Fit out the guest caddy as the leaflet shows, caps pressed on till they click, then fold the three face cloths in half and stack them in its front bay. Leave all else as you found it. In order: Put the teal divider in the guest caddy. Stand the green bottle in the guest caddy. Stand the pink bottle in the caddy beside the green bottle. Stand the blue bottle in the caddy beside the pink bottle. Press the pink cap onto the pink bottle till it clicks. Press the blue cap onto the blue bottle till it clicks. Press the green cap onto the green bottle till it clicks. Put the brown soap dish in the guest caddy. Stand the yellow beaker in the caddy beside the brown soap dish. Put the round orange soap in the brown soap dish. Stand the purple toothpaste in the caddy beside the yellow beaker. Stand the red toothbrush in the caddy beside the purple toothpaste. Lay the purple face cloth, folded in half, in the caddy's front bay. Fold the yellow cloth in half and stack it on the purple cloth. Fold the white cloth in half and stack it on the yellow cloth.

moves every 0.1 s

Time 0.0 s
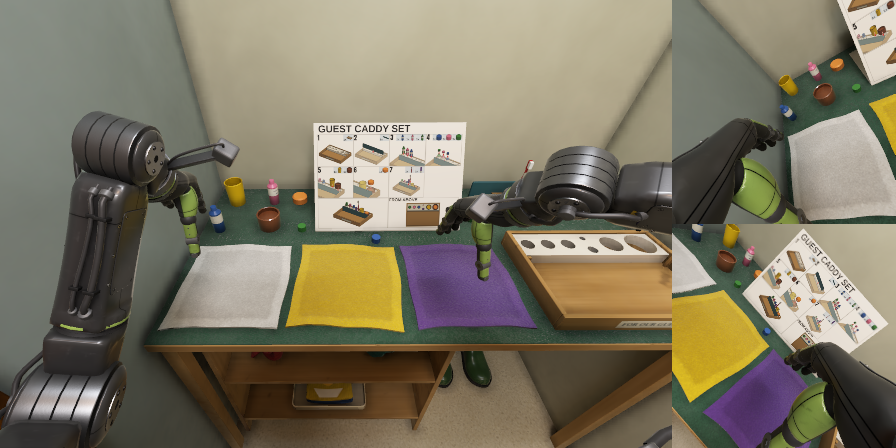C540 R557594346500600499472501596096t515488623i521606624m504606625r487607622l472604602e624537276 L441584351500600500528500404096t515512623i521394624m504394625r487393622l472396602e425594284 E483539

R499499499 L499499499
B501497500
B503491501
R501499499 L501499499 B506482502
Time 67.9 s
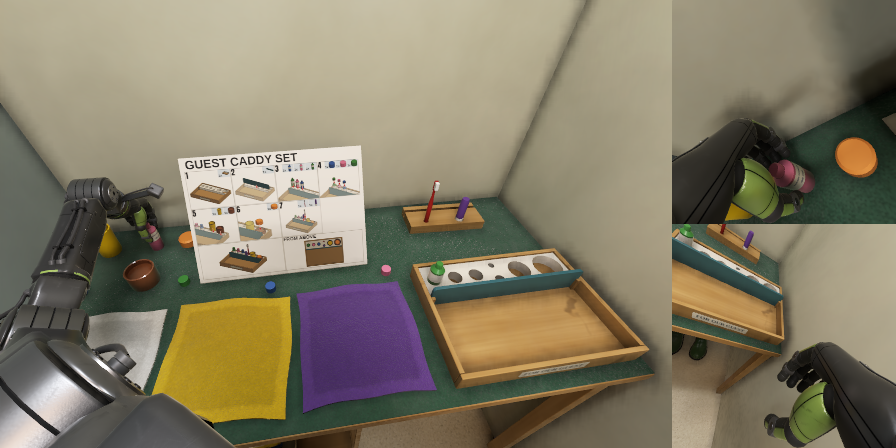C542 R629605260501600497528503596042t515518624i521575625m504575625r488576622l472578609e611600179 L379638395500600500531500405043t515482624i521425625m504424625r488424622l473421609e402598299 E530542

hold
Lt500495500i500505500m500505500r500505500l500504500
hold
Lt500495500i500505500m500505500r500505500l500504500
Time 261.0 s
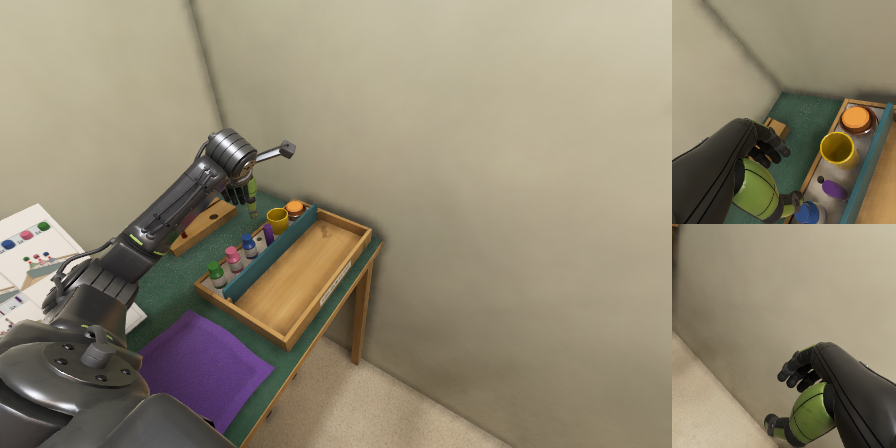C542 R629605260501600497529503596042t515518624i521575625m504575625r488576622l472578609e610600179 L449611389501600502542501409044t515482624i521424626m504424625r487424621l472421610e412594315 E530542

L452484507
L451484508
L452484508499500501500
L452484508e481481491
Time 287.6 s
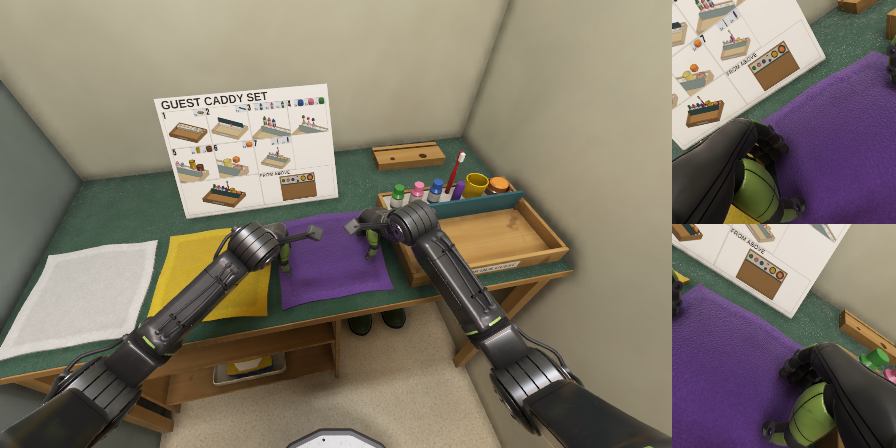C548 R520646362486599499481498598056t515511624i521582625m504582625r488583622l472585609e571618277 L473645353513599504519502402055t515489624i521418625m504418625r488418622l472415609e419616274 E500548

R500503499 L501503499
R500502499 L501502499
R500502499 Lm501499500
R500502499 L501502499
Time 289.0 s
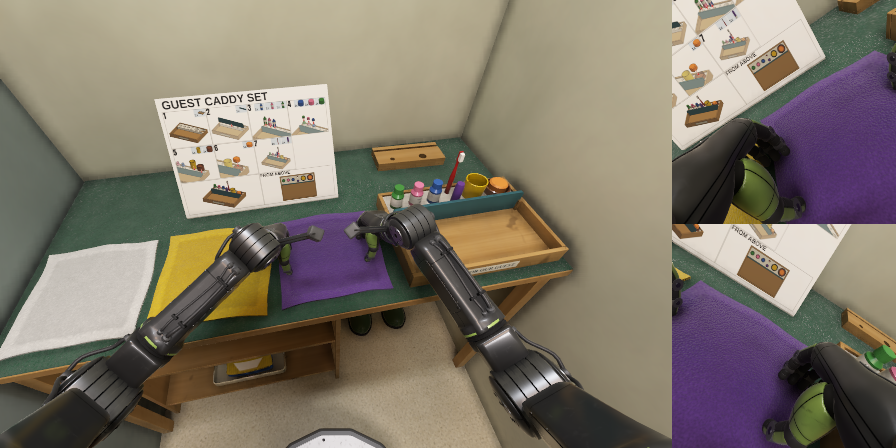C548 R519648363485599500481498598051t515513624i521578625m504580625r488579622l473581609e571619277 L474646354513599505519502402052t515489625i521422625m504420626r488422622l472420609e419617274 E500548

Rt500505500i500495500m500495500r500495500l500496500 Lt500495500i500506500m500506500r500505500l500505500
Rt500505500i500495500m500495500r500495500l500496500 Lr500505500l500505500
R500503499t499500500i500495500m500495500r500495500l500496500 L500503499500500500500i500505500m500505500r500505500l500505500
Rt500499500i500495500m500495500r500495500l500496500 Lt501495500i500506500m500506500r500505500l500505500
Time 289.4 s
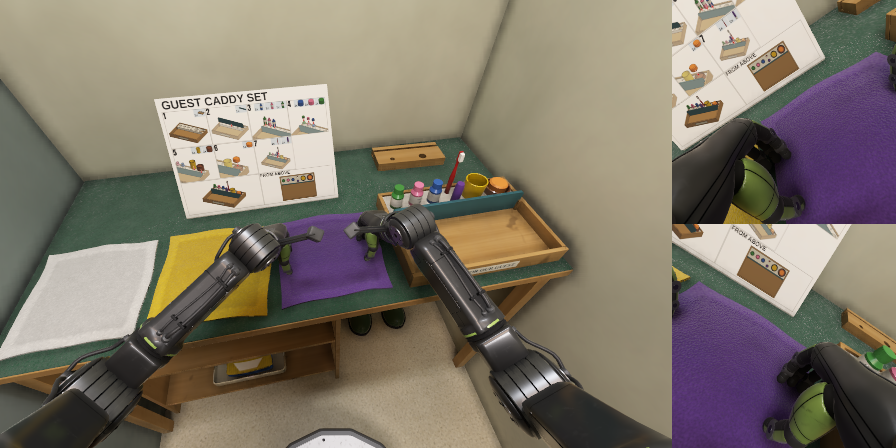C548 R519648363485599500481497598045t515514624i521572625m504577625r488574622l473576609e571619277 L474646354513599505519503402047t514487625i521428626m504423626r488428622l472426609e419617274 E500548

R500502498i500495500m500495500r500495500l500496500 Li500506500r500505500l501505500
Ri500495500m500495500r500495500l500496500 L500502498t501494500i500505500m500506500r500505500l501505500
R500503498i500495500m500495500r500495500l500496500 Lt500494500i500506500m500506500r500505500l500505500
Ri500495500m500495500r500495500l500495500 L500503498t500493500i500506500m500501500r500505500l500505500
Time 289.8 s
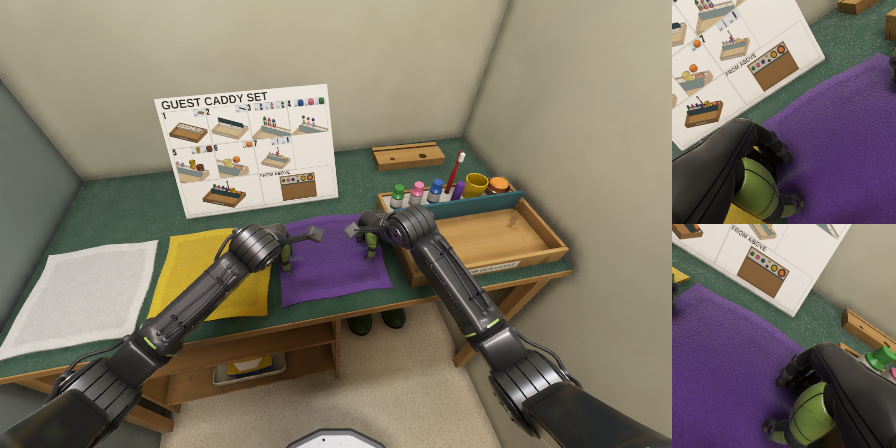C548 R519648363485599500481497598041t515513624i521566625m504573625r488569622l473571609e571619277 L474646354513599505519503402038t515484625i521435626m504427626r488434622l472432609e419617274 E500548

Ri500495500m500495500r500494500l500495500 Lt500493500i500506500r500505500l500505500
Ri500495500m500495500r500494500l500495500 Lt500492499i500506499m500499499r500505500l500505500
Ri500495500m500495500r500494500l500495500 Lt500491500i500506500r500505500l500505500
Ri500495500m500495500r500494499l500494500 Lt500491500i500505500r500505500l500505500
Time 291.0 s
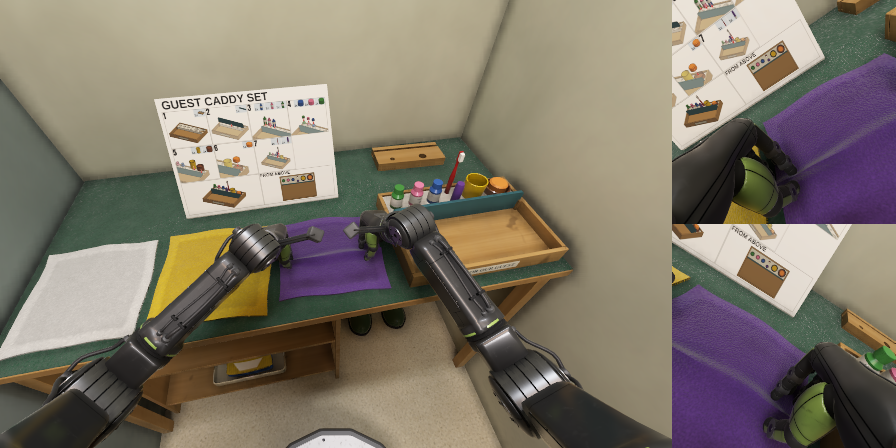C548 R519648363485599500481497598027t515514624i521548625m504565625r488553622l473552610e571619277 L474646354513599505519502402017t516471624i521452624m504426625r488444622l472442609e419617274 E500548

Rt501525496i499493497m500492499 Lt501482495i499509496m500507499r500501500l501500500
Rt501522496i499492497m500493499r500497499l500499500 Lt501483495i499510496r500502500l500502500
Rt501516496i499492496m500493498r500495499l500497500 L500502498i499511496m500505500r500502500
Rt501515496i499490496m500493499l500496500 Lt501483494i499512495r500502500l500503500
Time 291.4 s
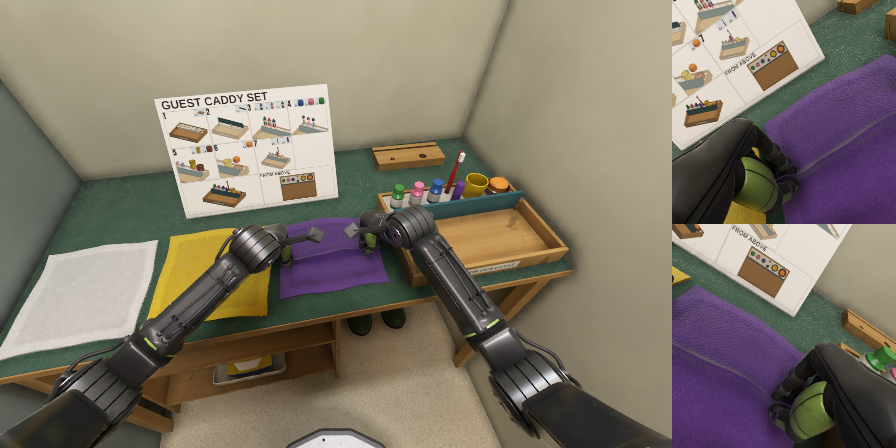C548 R519648363485599500481497598006t516530623i519546624m504556623r487550622l473551610e571619277 L474646354513599505519503402011t516468624i520452625m504432624r488445622l472443609e419617274 E500548

R501503498t501516495m500494499 L500503499t501482494m500504499r500503500
Rr501497498 Lm500504499l500503500
Rt502517495m500497499r501497499 Ll500502500
Rm500497499 Lt502481494r500501500
R501503498 Lm500502500
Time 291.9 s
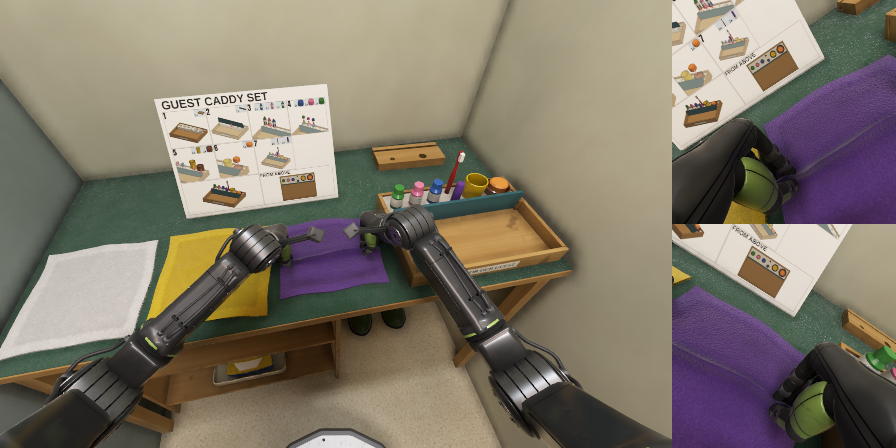C548 R519648363485599500481497598004t515531623i517547624m504552624r488548621l473549610e571619277 L474647354514599505519503402009t515468624i519452625m504435624r488448622l472447609e419617274 E500548

Rt502517495m500496499 L499503498r500501500
Rr500498499 Lm500503500l500501500
Lt502481494r500501500
Rt502518495
Lt502480493
Lr500501500
Rm501496499
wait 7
R501501498 L499501499
R501498498 L499499499
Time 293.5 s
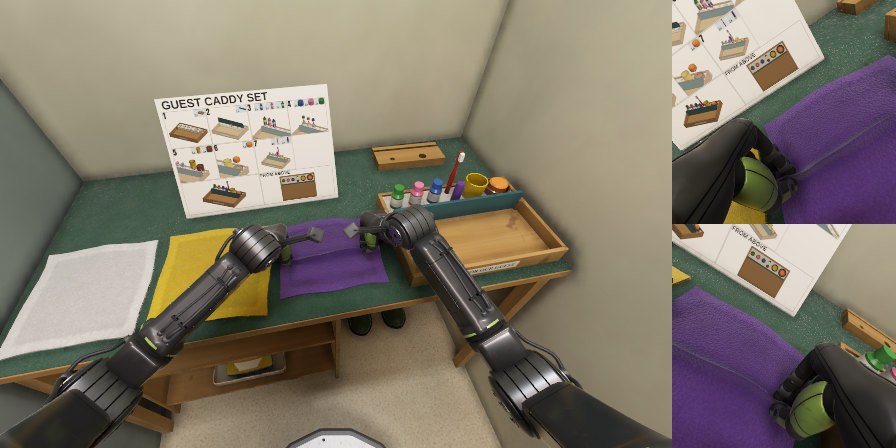C548 R519648362485599500481497598003t515531624i517547624m504551624r488547621l473549610e570619277 L474646354513599505519503402008t515467624i519452625m504436624r488450622l472448609e419617274 E500548

R501494499t502518494m500496498 L499495499
R501490499 L499490498l500501500
R501488499500500499500 L499487498
R501487499 L499487499
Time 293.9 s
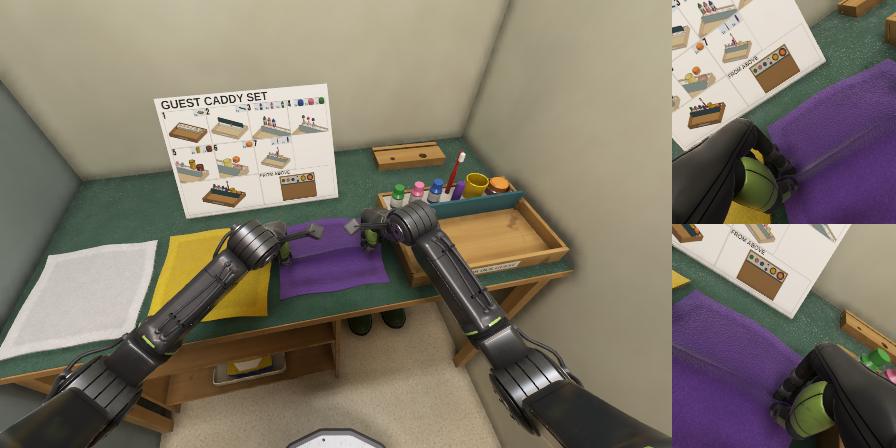C548 R519645362486599499481498598003t515531624i517548624m504551624r488546621l473549610e571618277 L474643353513599505519502402007t515467624i519452625m504438624r488450622l472448609e419616274 E500548

R500487499 L499488499m500501500
R500486499501500500500 L500487499
R501484499502500500500 L500484499501500501500
R501481499503500501500 L500481499503500501500
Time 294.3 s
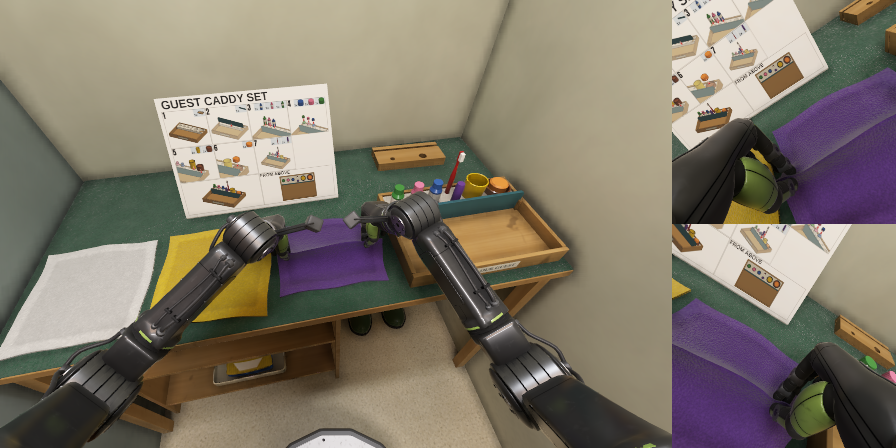C548 R519639362486599501481497598002t515532624i517548624m504551624r488546621l473549610e571617279 L474638353513599505519503402007t515467624i519452625m504438624r488450622l472448609e419615276 E500548

R501480498503500501500 L500479499503500501500
R501479498503500501500 L500479499503500501500
R501479499504500500500 L501479498503501500500
R501479499504500500500 L501480498504501500500
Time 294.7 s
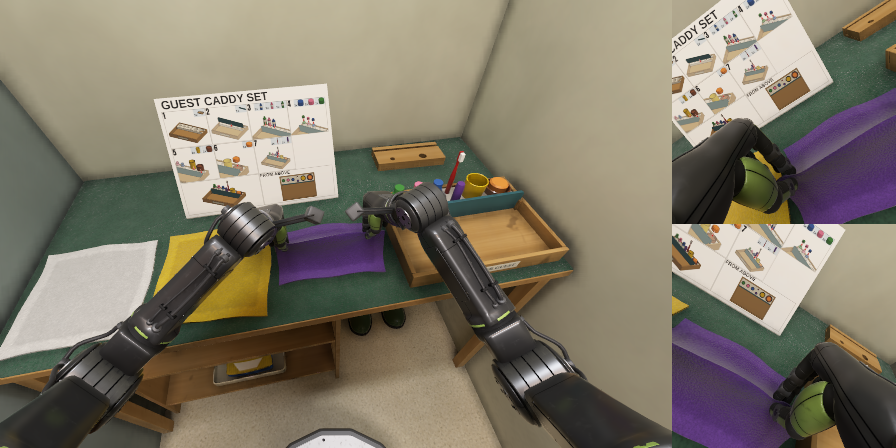C548 R519631362485599506482492598002t515532624i517548624m504551624r488546621l473549610e572616280 L474629353512599510518508402007t515467624i519452625m504438624r488450622l472448609e419614278 E500548

R501479498503499501500 L500479499504500501500
R501479498503499501500 L500479499503500501500
R501479498503500500500 L500479498503500501500
R500479499504500501500 L500479498503500501500e498494507
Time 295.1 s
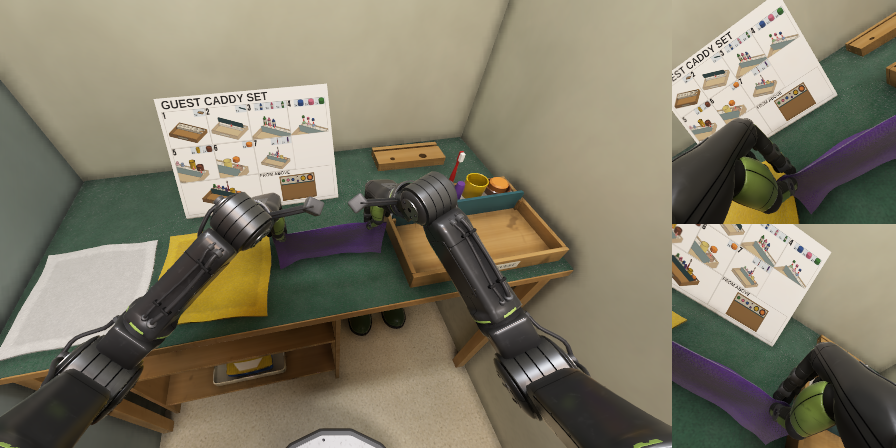C548 R520622362484598510481487597002t515532623i517548625m504551624r488546621l473549610e573615281 L474621353511598515518513403006t514466624i519452625m504438624r488450622l472448609e419612280 E500548

R500479499504500501500 L500479499504500501500e498493508
R501479498503500501500 L500479499504500501500
R501481498503500500500 L500481498503500501500
R500483499503500500500 L500483498502500500500
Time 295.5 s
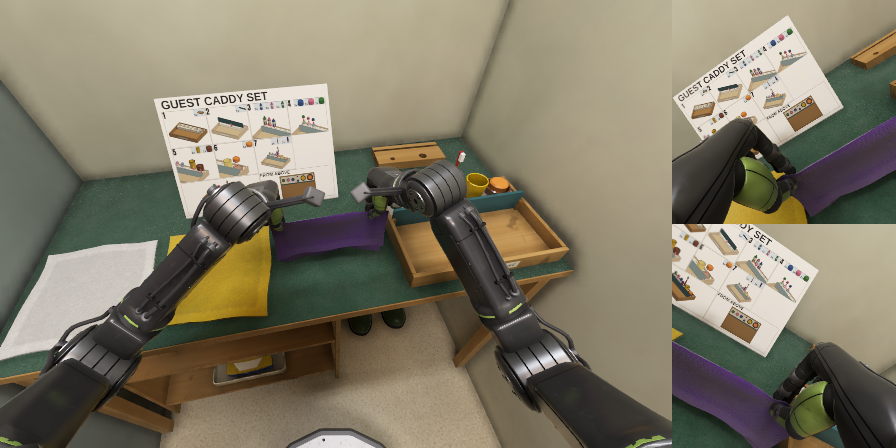C548 R520615362483597515481482597002t515532623i517548625m504551624r488546621l473549610e573614283 L473613353510597520518518403006t514466623i519452625m504438624r488450622l472448609e418609283 E500548

R500488499 L500488499502500500500
R500491499501500501500 L500492499
L500495499
hold
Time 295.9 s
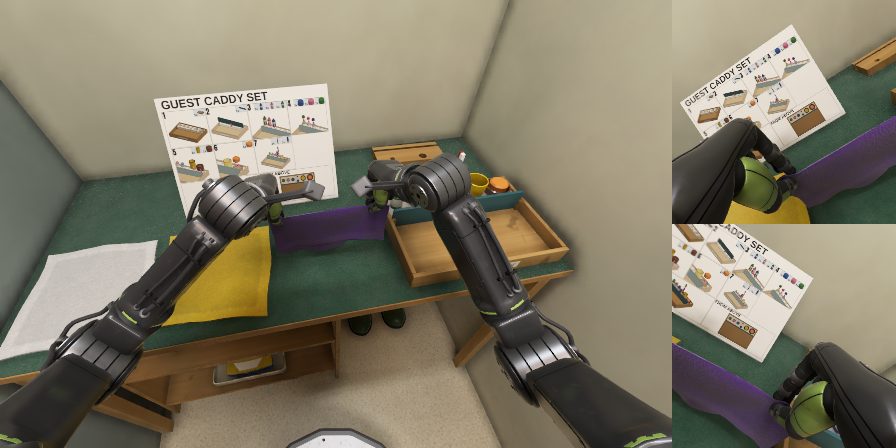C548 R519610362482597517481480596002t515532623i517548625m504551624r488546621l473549610e573613284 L473609353510597522518520404006t514466623i519452625m504438624r488450622l472448609e419609284 E500548

hold
hold
hold
hold
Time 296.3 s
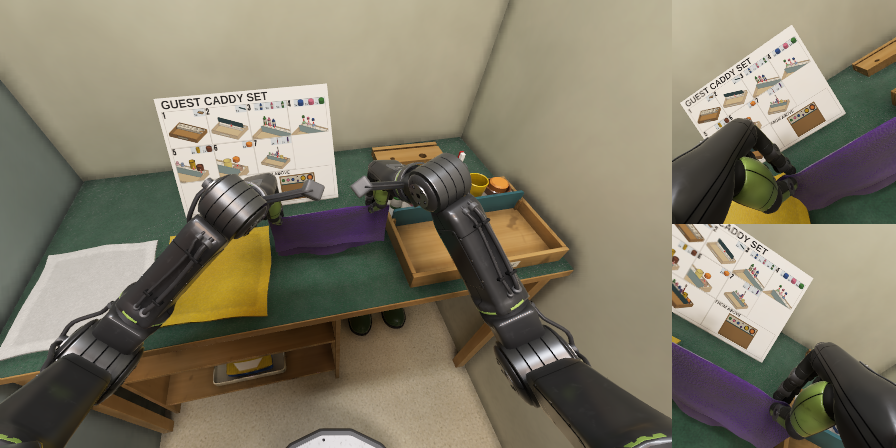C548 R519610362482597517481480596002t515532623i517548625m504551624r488546621l473549610e573613284 L473609353510597522518520404006t514466623i519452625m504438624r488450622l472448609e419609284 E500548

hold
hold
hold
hold
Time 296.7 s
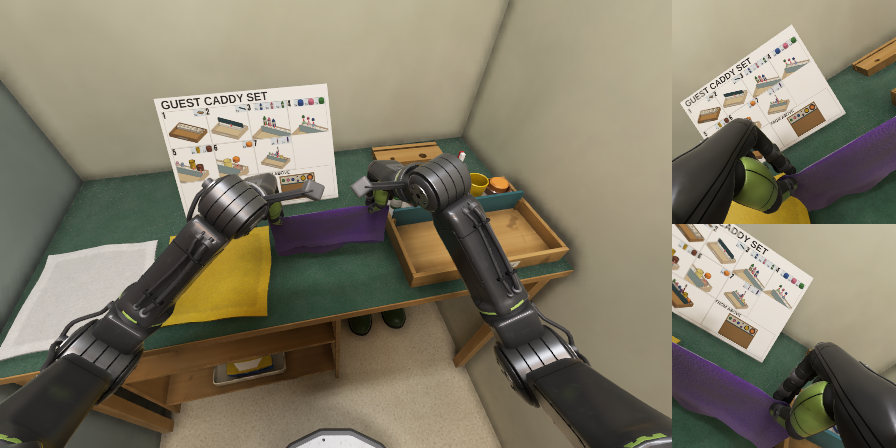C548 R519610362482597517481480596002t515532623i517548625m504551624r488546621l473549610e573613284 L473609353510597522518520404006t514466623i519452625m504438624r488450622l472448609e419609284 E500548

hold
hold
L500499499
hold
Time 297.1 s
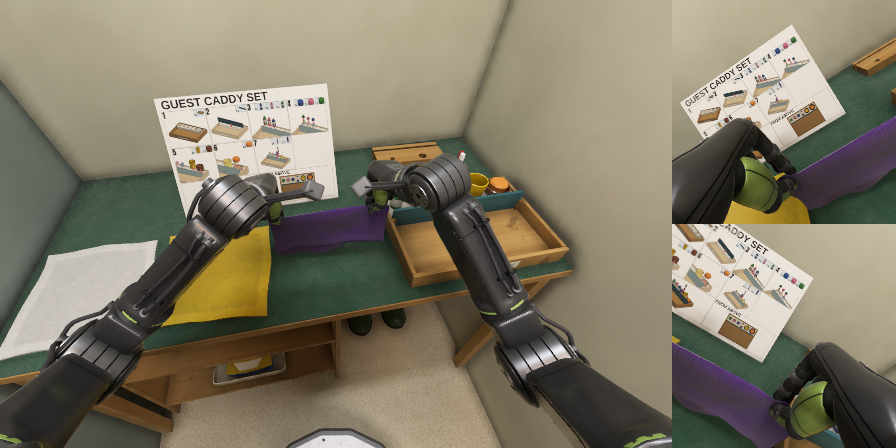C548 R519610362482597517481480596002t515532623i517548625m504551624r488546621l473549610e573613284 L473609353510597522518520404006t514466623i519452625m504438624r488450622l472448609e419609284 E500548

hold
hold
hold
hold
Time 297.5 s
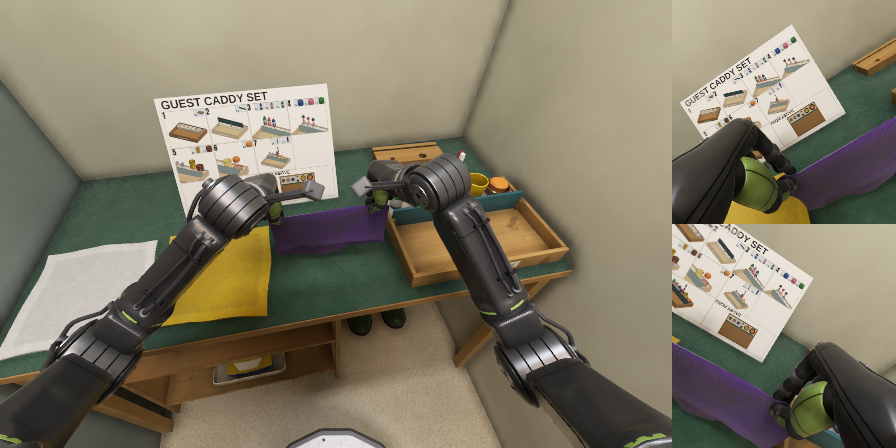C548 R519610362482597517481480596002t515532623i517548625m504551624r488546621l473549610e573613284 L473609353510597522518520404006t514466623i519452625m504438624r488450622l472448609e419609284 E500548

hold
hold
hold
hold
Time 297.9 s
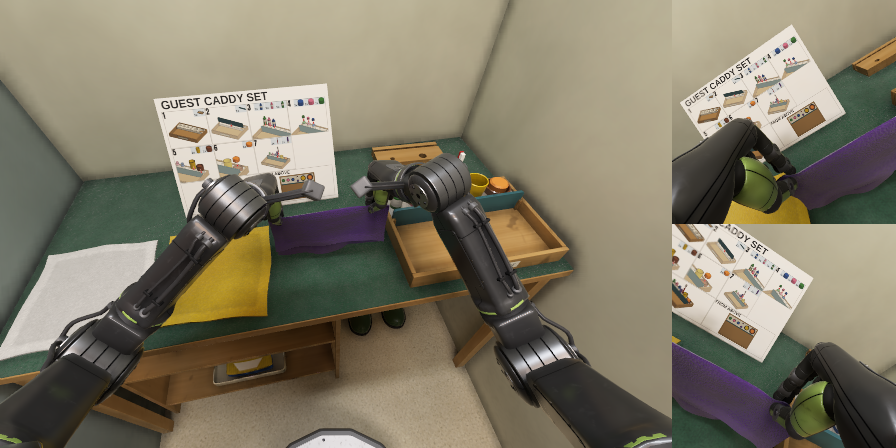C548 R519610362482597517481480596002t515532623i517548625m504551624r488546621l473549610e573613284 L473609353510597522518520404006t514466623i519452625m504438624r488450622l472448609e419609284 E500548

hold
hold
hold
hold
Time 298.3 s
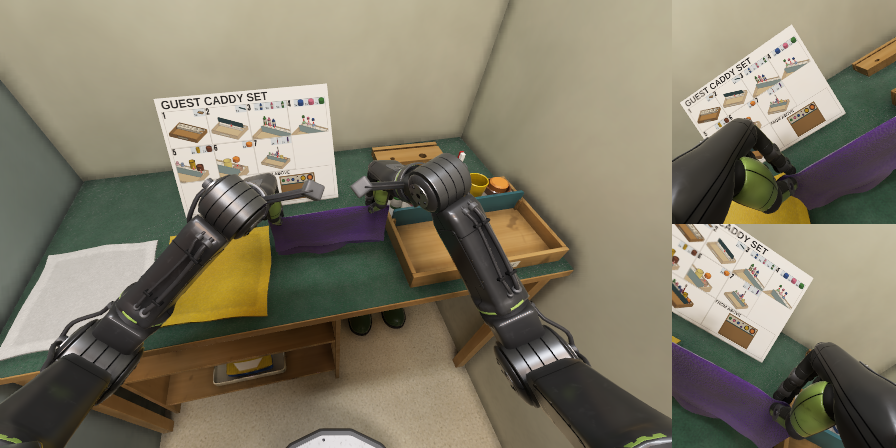C548 R519610362482597517481480596002t515532623i517548625m504551624r488546621l473549610e573613284 L473609353510597522518520404006t514466623i519452625m504438624r488450622l472448609e419609284 E500548

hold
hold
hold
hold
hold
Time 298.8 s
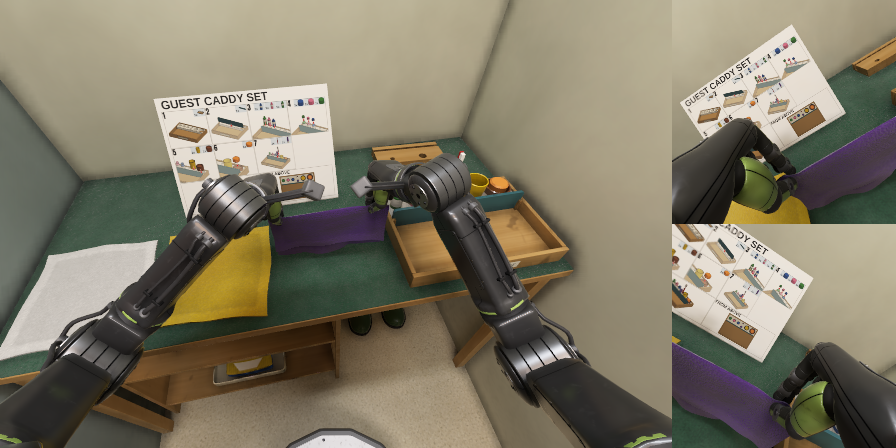C548 R519610362482597517481480596002t515532623i517548625m504551624r488546621l473549610e573613284 L473609353510597522518520404006t514466623i519452625m504438624r488450622l472448609e419609284 E500548

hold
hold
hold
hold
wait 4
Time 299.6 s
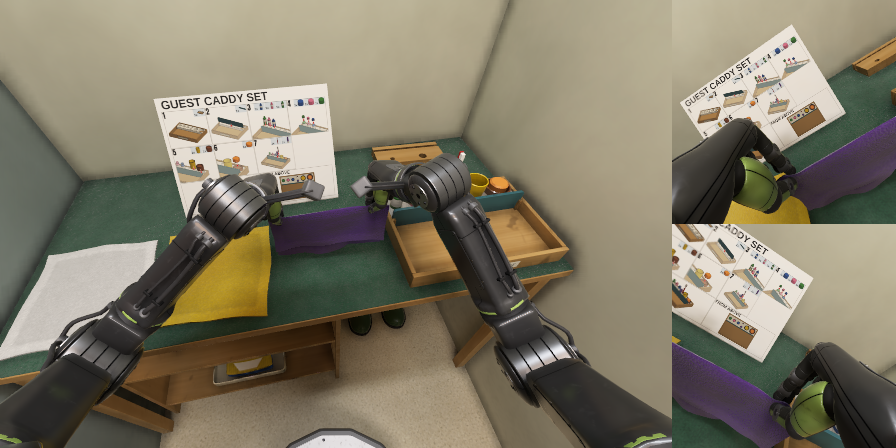C548 R519610362482597517481480596002t515532623i517548625m504551624r488546621l473549610e573613284 L473609353510597522518520404006t514466623i519452625m504438624r488450622l472448609e419609284 E500548

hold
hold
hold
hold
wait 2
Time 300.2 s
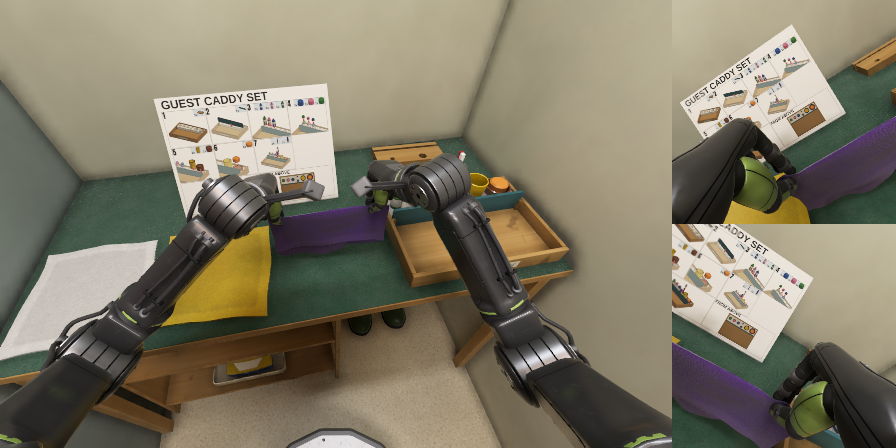C548 R519610362482597517481480596002t515532623i517548625m504551624r488546621l473549610e573613284 L473609353510597522518520404006t514466623i519452625m504438624r488450622l472448609e419609284 E500548

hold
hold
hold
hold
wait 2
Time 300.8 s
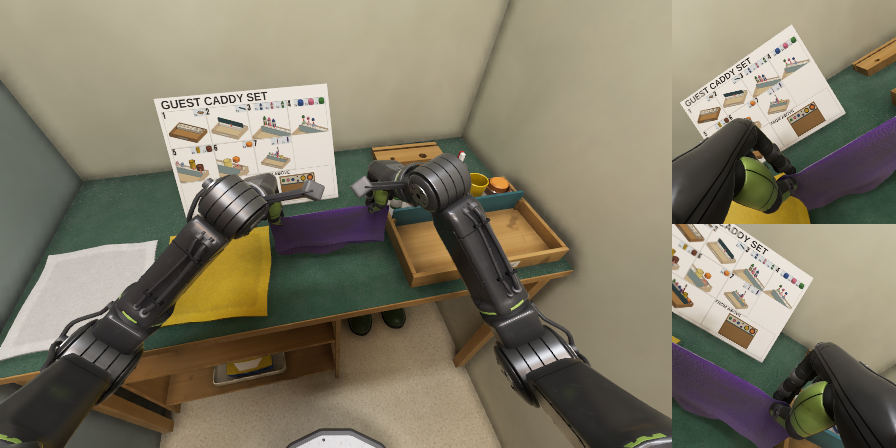C548 R519610362482597517481480596002t515532623i517548625m504551624r488546621l473549610e573613284 L473609353510597522518520404006t514466623i519452625m504438624r488450622l472448609e419609284 E500548

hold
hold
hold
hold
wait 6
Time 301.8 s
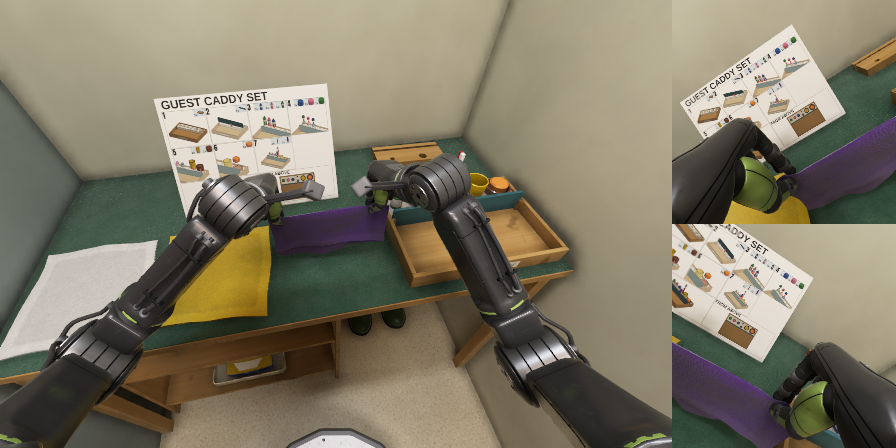C548 R519610362482597517481480596002t515532623i517548625m504551624r488546621l473549610e573613284 L473609353510597522518520404006t514466623i519452625m504438624r488450622l472448609e419609284 E500548

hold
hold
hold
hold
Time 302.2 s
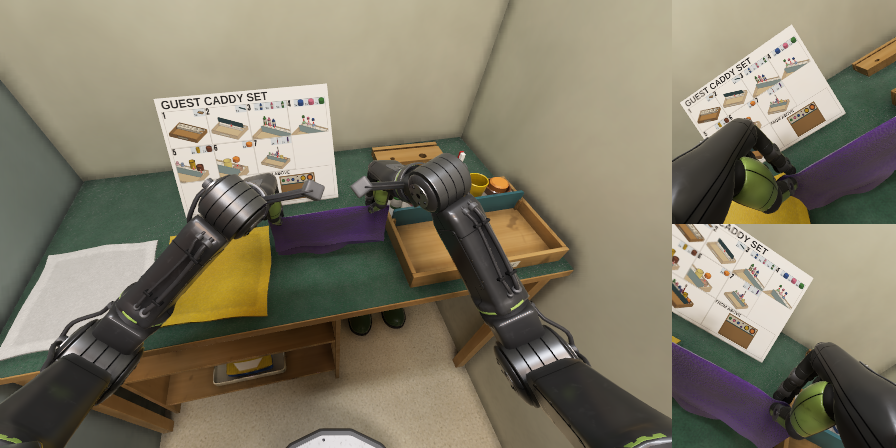C548 R519610362482597517481480596002t515532623i517548625m504551624r488546621l473549610e573613284 L473609353510597522518520404006t514466623i519452625m504438624r488450622l472448609e419609284 E500548

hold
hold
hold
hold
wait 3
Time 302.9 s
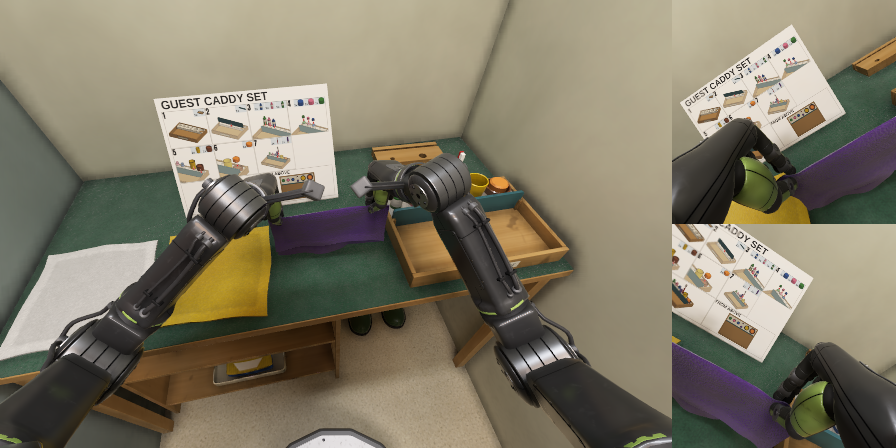C548 R519610362482597517481480596002t515532623i517548625m504551624r488546621l473549610e573613284 L473609353510597522518520404006t514466623i519452625m504438624r488450622l472448609e419609284 E500548

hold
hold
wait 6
R501497499 L500497499
R501494498501500500500 L500494499501500500500
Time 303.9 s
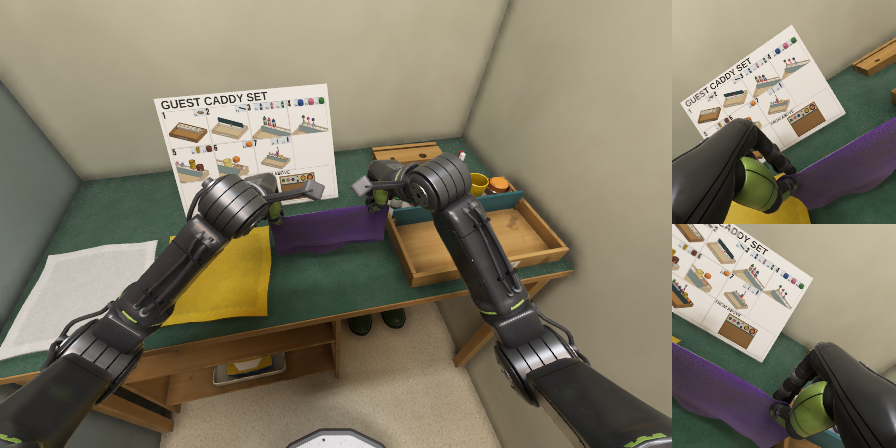C548 R520610362482597517481480596002t515532623i517548625m504551624r488546621l473549610e573613284 L473608353510597522518520404006t514466623i519452625m504438624r488450622l472448609e419609284 E500548

R501490498502500500500 L500490499502500500500
R500487498502500500500 L500487498502500501500
R500483499502500500500 L500483498502500501500
R500481499502500500500 L500481499503500500500
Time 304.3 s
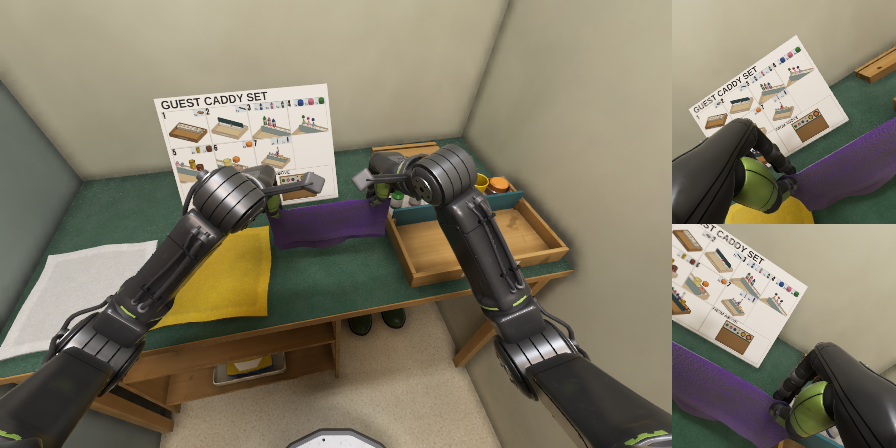C548 R519604362482596520481477595002t515532623i517548625m504551624r488546621l473549610e572611286 L473603353509596525518523404006t514466623i519452625m504438624r488450622l472448609e419607286 E500548

R501482499502500500500 L500482499
R501485498502500501500 L500485498502500500500
R500488498502500501500 L501489498
R500492499 L500493499501500501500
